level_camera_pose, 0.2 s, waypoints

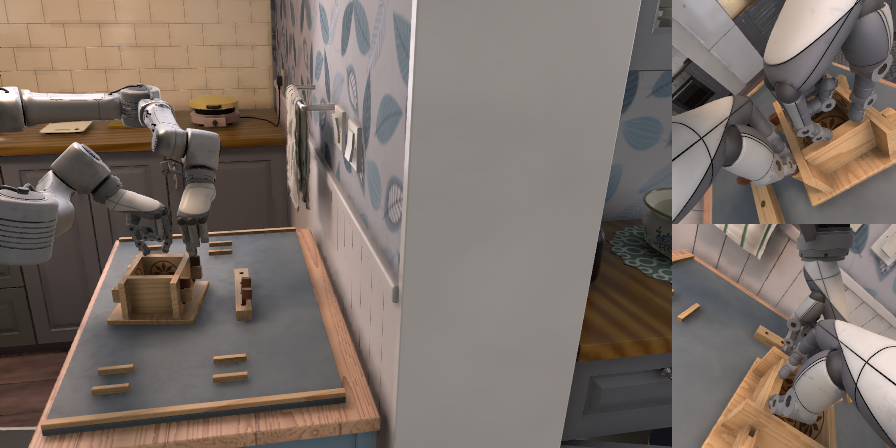R -392 525 1182, 11 99 1, 99 -11 4, 13, tips 15 30 134, 17 71 135, 7 47 81, -11 43 71. L -310 532 1183, 1 100 0, -3 0 100, 0, tips 18 -45 134, 19 -55 135, 7 -48 69, -11 -46 62. Base. Camera 1467, 0 37 93, 100 0 0
R402631546511599501599489504013t500500500i500500500m500500500r500500500 L423633546501600500497500600000t500500500i500500500m500500500r500500500 B500500500

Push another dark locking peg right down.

R402632545510599500599490504020t499492501 L423635546500600500498500600000t502477490i503522488m500501504r500501503
